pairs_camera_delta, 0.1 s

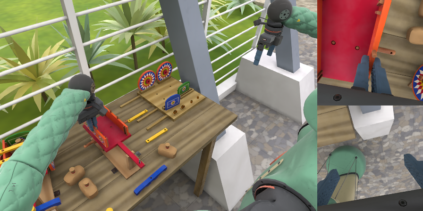R 474 -218 1030, 0 74 67, 73 -46 50, 110. L -267 88 929, 0 74 67, -73 46 -51, 7. Base. Camera 833, 0 -74 -67

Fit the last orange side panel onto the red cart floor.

R: position x=+0 y=+0 z=+0 | L: position x=+1 y=+7 z=+7 rotation rx=-0.2 ry=+0.1 rz=-0.1 grip=-6 | base forward=+0 left=+0 turn_left=+0.0
